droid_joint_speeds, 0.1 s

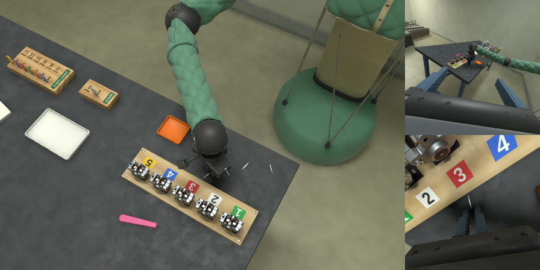R joints 64 30 -60 88 66 -103 -115, 866 -140 13, 0 0 -100, -28 -96 0, 13. L joints 10 49 22 132 -73 66 -19, 584 355 317, 49 -85 -20, -86 -51 5, 110. Torso joints 626. Camera 1220 114 1056, -37 -29 -88, -56 83 -4

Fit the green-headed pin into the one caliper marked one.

[0.00, -0.01, -0.01, -0.02, 0.00, -0.01, -0.01, 1.00, 0.00, 0.00, 0.00, 0.00, 0.00, 0.00, 0.00, 0.00, 0.000]
